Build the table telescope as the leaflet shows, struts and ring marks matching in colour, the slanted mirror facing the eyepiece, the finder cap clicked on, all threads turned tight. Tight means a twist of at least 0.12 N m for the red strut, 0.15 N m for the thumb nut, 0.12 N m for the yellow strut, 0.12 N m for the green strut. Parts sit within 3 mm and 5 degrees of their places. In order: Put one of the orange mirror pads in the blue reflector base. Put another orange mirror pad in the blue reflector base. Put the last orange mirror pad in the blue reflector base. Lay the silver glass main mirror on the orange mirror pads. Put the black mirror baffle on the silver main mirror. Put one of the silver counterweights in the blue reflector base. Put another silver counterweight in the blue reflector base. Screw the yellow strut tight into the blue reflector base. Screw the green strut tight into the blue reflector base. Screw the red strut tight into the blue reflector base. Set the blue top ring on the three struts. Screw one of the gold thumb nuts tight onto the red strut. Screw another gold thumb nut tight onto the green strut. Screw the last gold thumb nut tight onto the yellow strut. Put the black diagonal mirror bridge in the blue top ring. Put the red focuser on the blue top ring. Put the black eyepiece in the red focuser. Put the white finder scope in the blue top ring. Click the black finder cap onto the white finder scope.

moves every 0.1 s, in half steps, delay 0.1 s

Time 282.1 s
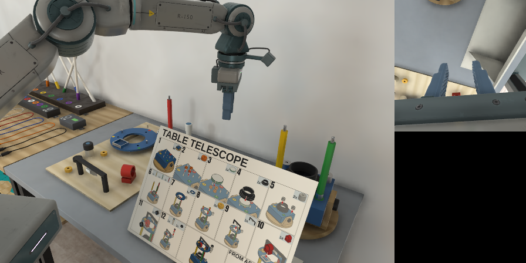C527 R520581427500600501479501402036e440521390

B518500530
R503502501 B525501541
R499500503 B531501550
B536502558
R500500500 B541502565
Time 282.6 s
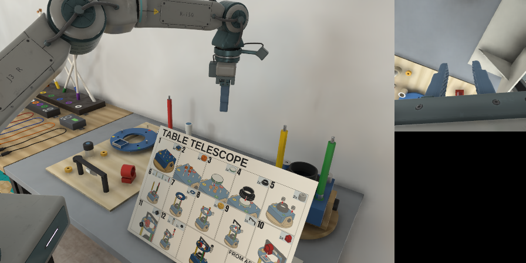C527 R518581443499600501490501400036e443521396

B545503573
R500500502 B548503577
R498500502 B550504581
B552504582
B552504582
